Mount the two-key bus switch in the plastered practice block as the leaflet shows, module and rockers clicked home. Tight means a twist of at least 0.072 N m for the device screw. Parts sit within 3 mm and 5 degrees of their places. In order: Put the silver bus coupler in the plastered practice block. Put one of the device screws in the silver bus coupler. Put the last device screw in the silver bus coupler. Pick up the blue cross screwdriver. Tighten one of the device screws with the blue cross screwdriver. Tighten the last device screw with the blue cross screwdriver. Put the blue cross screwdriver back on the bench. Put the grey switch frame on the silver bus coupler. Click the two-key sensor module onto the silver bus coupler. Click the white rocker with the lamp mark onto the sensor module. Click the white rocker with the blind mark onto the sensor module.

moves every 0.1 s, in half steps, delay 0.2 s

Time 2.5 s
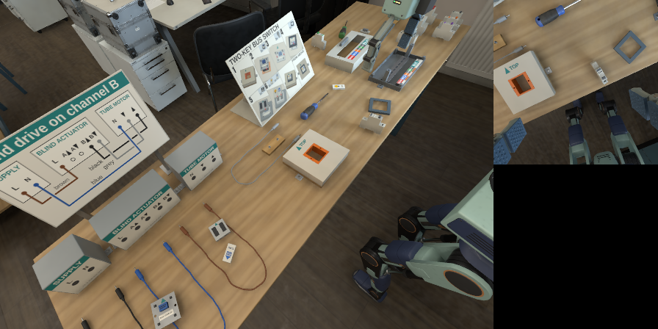C556 R583601400500600501580500559138e638518332

hold
B500501500
B500504502
B501508503
B501513505
B501517506
B501520508
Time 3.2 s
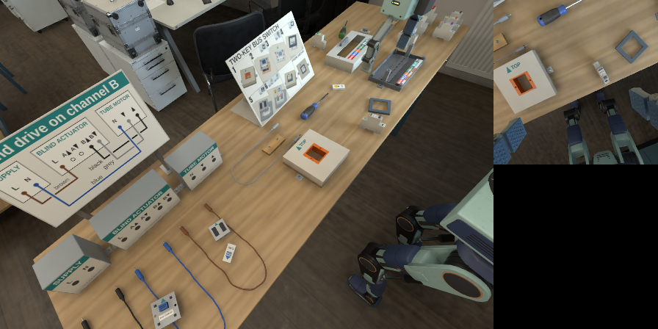C556 R581601399500600501580500560138e636518331

B501523509
B501526510
B501530511
B502533512
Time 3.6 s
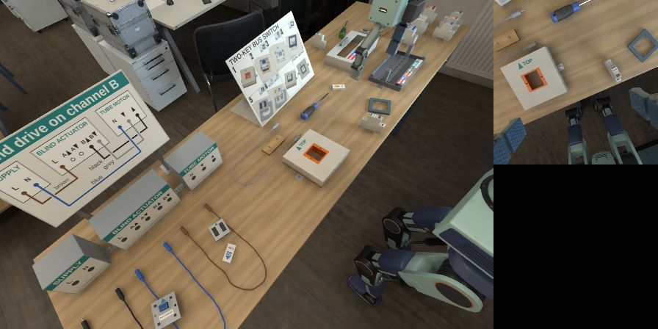C556 R572601392500600501579500562138e629518326

B502534513
B502535513
B501536514
B501538514
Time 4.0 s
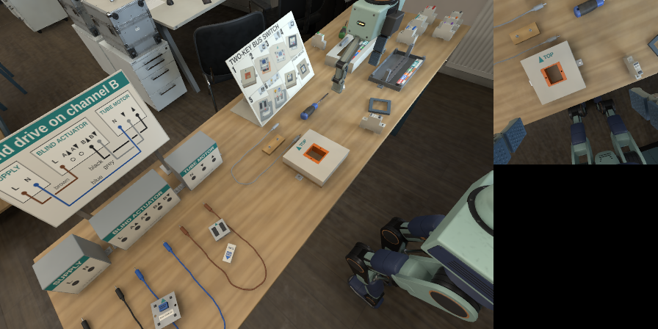C556 R559601383500600501577500564138e616518317

B502538514
B502538514
B502536514
B502536514
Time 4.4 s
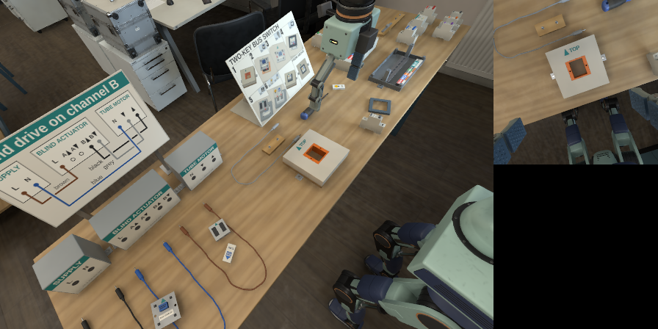C556 R543601369500600501574500567138e602518306

B502535513
B501532512
B501530512
B501527510
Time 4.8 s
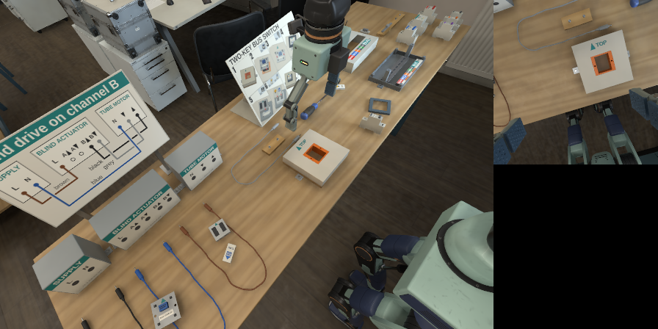C556 R525601354500600501571500571138e589518295

B501524509
B501521508
B501517507
B501513505
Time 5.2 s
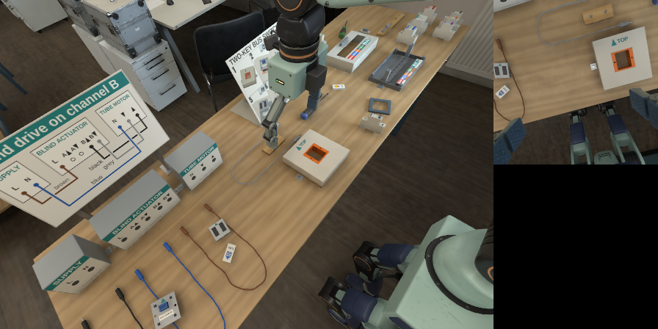C556 R514601344500600501569500573138e579518286

B501509503
B501505502
hold
hold
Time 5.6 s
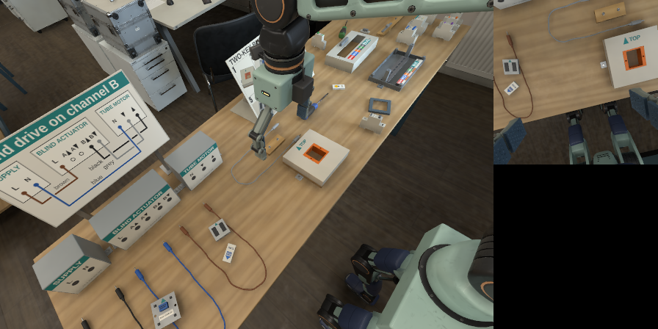C556 R507601337500600501567500574138e575518282

hold
R481512482500492500460
R456526462500484500460
R435538443500476500460
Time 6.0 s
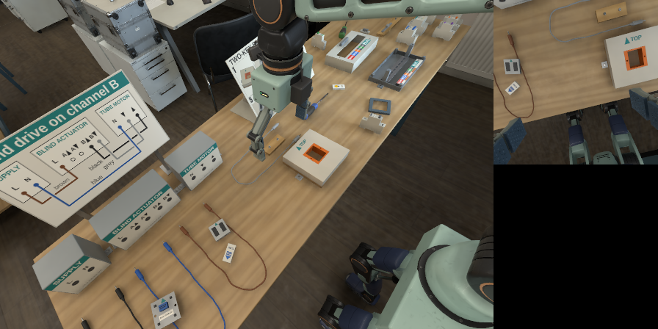C556 R507601337500600501567500574138e574518281

R424546432500470500460
R418548427500466500460
R416548426500466500460
R416550426500468500460
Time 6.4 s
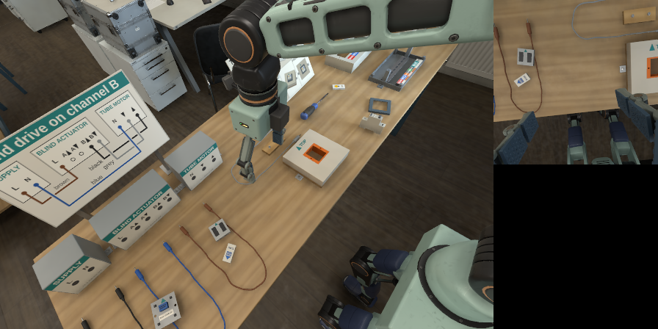C556 R495609325500600500553500585104e569519282

R416550426499468502465
R416550426499466502500
R415550427499466502500
R415548427500468503500
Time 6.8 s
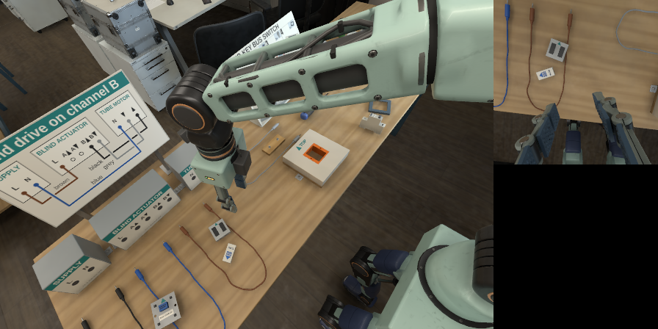C556 R476619309501600500531499595046e556524284

R416550426500466503500
R416550426499466502500
R415550427499468502500
R416548428499468502500
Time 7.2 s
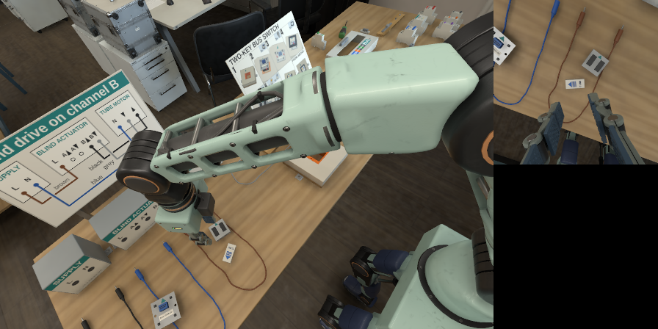C556 R458630292501600501505499600040e541533283

R416550426500466503500
R418550427500468503500
R418550427499468502500
R424560435499470502500
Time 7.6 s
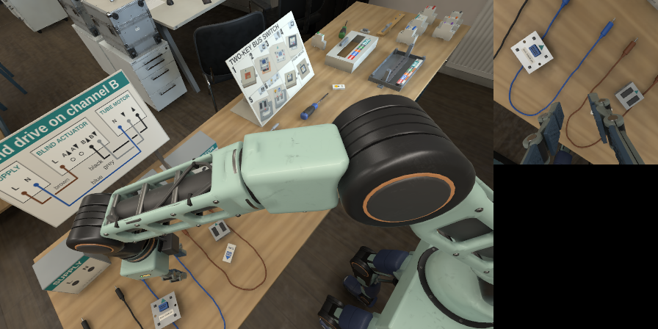C556 R440641275501600500480500598040e524547279

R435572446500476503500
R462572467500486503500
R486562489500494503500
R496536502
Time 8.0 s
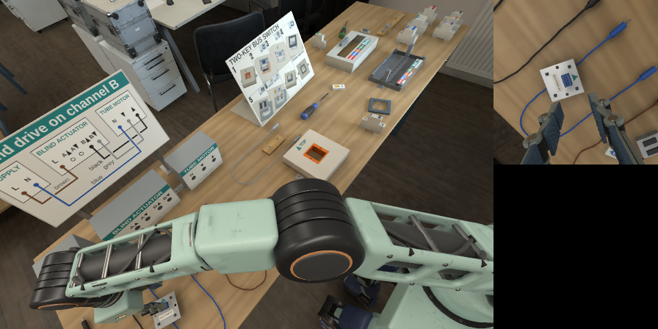C556 R424655260501600500459500591040e509569271

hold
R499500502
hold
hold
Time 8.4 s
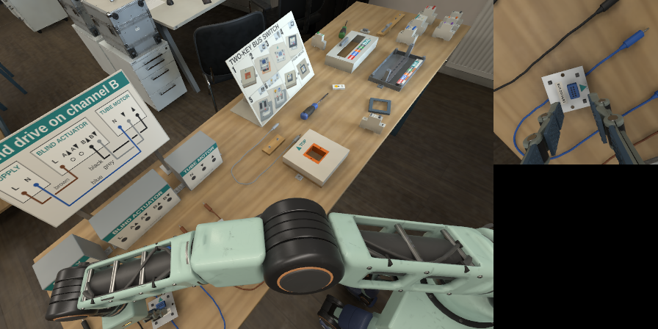C556 R422664259500600500456500590040e507575270

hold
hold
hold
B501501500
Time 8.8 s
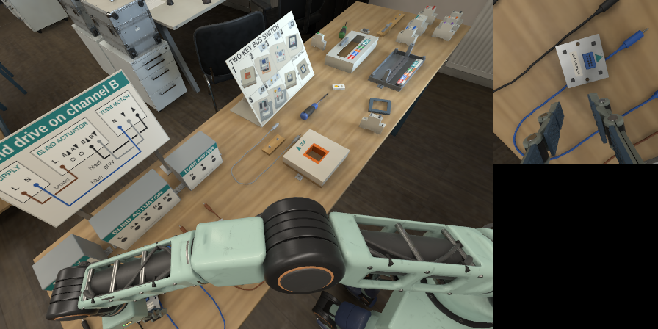C556 R422664259500600500457500590040e507574270

B508505500
B519513500
B529519500
B531520500
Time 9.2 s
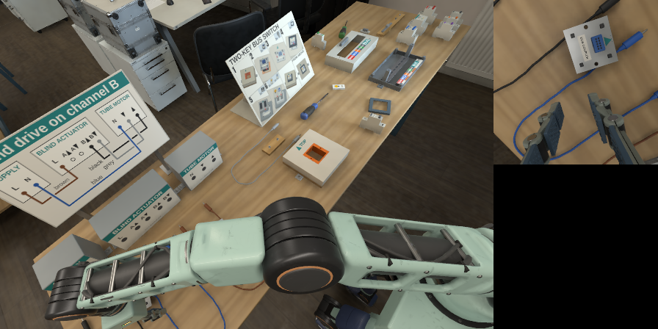C556 R422663259500600500457500590040e506574270

B523515500
B510507500
hold
hold
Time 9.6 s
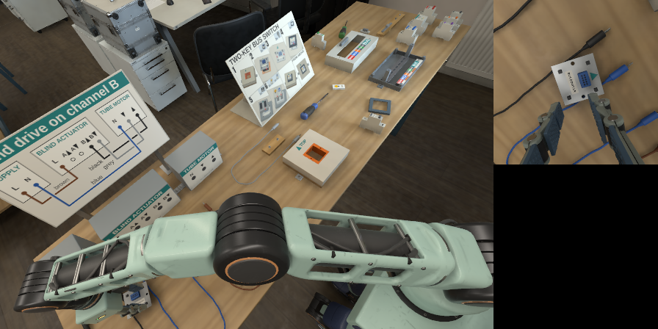C556 R406664261500600500457500590040e492574273

hold
hold
hold
hold
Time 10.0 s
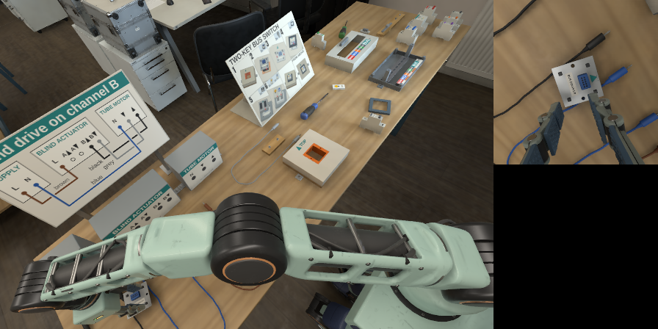C556 R406664261500600500457500590040e491574272

R478506505500496500500
R457510512500494500500
R460526512500494500500
R479542507
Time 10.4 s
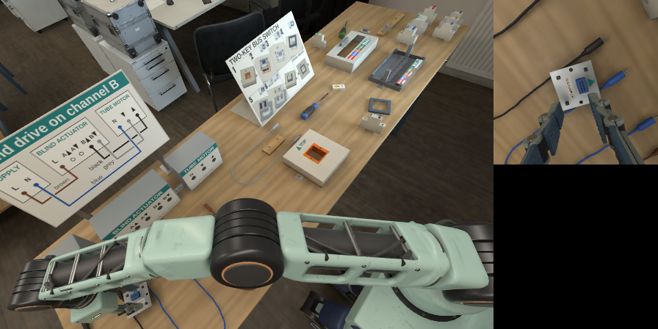C556 R405663262500600500456500590040e490578272

R493540502
R496526502
R496512502
hold
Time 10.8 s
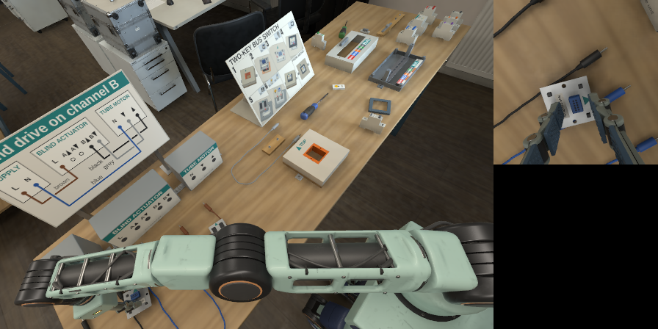C556 R399671263500600500453500588040e487594269

R500502500
R500500500500500500469
hold
hold
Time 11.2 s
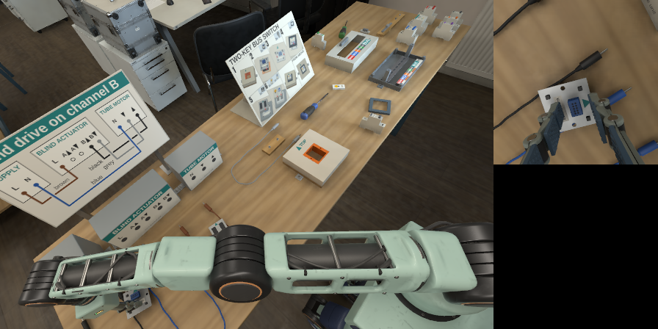C556 R399673263500600500453500588040e487595269

hold
hold
hold
hold
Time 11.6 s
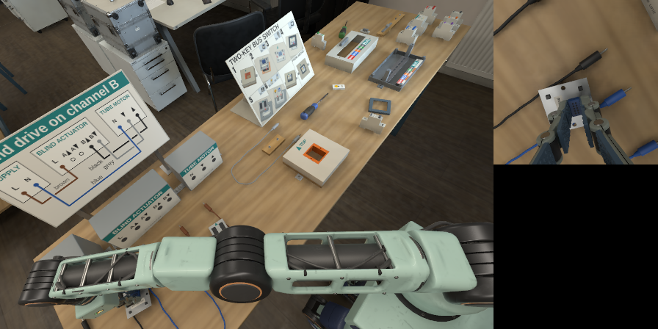C556 R399673263500600500453500588015e486596269

hold
R503478500500500500504
R507456501
R520438501
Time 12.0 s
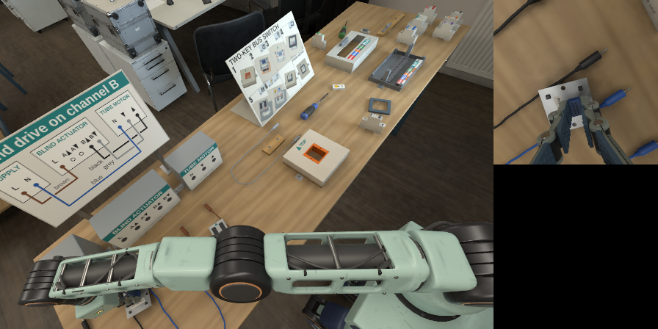C556 R399673263500600500453500588015e486596269

R536434500
R546428500
R550426501
R544438499
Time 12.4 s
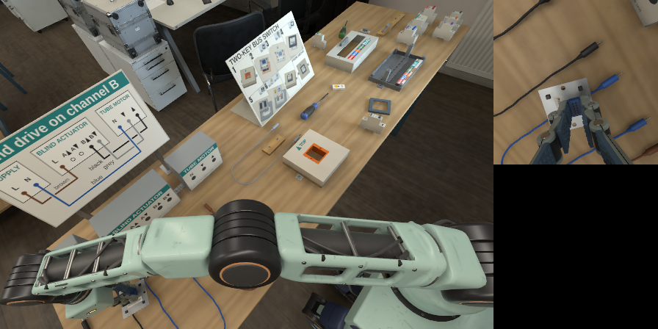C556 R403661263499600500453499588015e490578272

R531456499
R516478500
hold
hold
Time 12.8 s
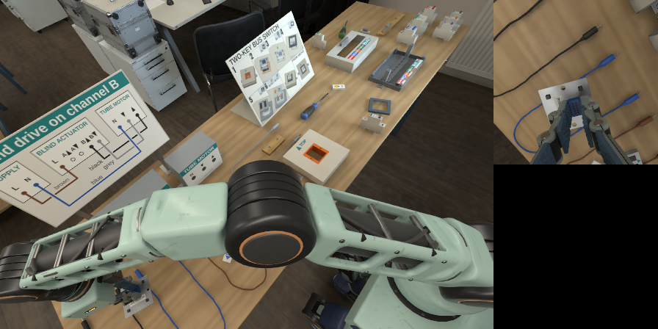C556 R412647264499600500453499588015e498560275

hold
hold
B498496500
B495491500
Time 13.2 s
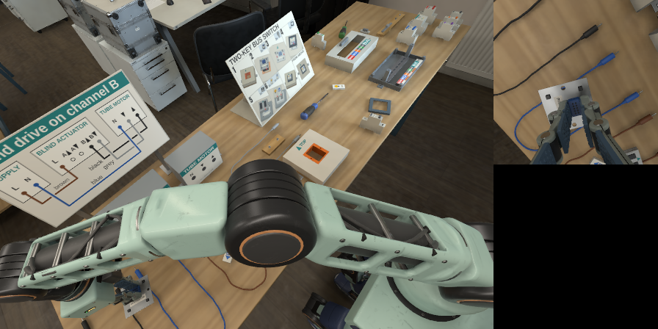C556 R413647264500600500453500588015e498560275

B492484499
B489478499
B486474499
B484470498
